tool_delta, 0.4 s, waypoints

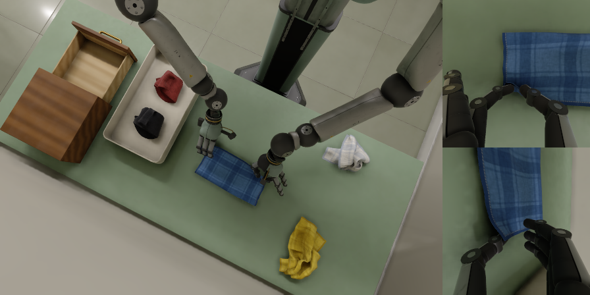R -50 973 128, -14 77 -63, -41 -62 -67, 26, tips 0 -22 145, 23 21 147, 0 21 146, -23 21 147. L 159 973 18, -15 90 -41, -86 10 51, 8, tips 0 15 143, 23 -94 137, 0 -11 144, -23 -92 138. Base. Camera 1783, 0 99 14, 100 0 0

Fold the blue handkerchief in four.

R499486484500500500509t500492502i500500500m500500500r500500500 L485495491500500500505t500501501i500500500m500497502r500498498 B500500500
